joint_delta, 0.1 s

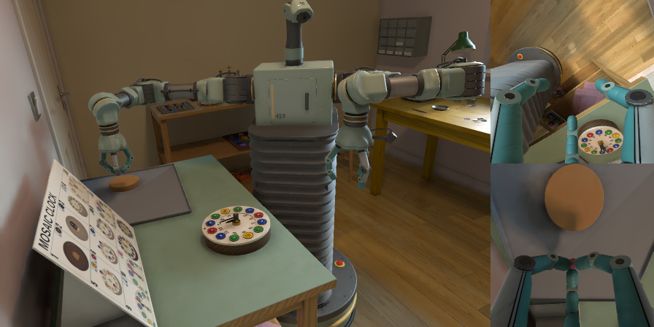R joints 101 93 -99 99 -128 114 58, 335 -586 893, -1 -1 -100, -2 100 -1, 8, tips 0 -11 132, 11 7 132, -11 6 132. L joints 104 45 -95 122 -114 108 68, 410 188 947, 0 0 -100, 90 44 0, 80, tips 0 48 147, 42 -24 147, -41 -24 146. Torso joints 295. Base. Camera 1308 112 1368, -89 -22 -39, -21 97 -6

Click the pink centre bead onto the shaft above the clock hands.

R487437500596530472612492t500503498i496497497m504497497 L500500500500500500500501t500500500i500500500m500501500 B500500500
